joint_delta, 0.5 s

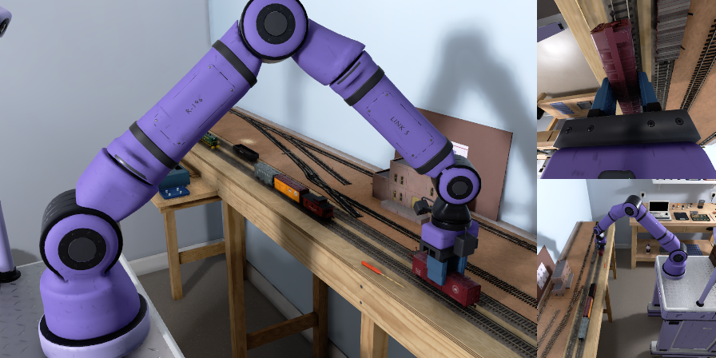R joints 9 43 -17 96 17 45 56, 841 -302 58, 0 1 -100, 100 -1 0, 36. Camera 133 -961 590, 43 84 -34, 88 -47 -3

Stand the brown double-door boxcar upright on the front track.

R499501500502500497501498
